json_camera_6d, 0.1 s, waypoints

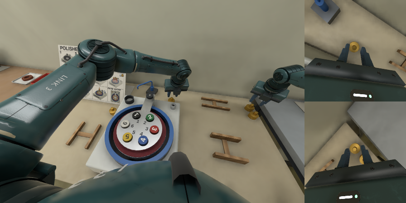R 556 0 592, 23 48 84, 74 48 -48, 34. L 116 -39 633, -1 42 91, 100 -4 3, 34. Base. Head 12 45. Camera 1267, 0 -71 -71
{"right": {"position": [0.556, 0.000, 0.592], "rotation": [0.636, -0.731, 0.245, 0.735, 0.479, -0.479], "gripper": 0.034}, "left": {"position": [0.116, -0.039, 0.633], "rotation": [-0.048, -0.907, 0.419, 0.999, -0.040, 0.028], "gripper": 0.034}, "base": [0.000, 0.000, 0.000], "head": [0.210, 0.785]}

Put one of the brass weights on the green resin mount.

{"right": {"position": [0.555, 0.000, 0.591], "rotation": [0.635, -0.734, 0.242, 0.736, 0.479, -0.479], "gripper": 0.034}, "left": {"position": [0.115, -0.040, 0.633], "rotation": [-0.056, -0.907, 0.418, 0.998, -0.045, 0.037], "gripper": 0.034}, "base": [0.000, 0.000, 0.000], "head": [0.203, 0.778]}
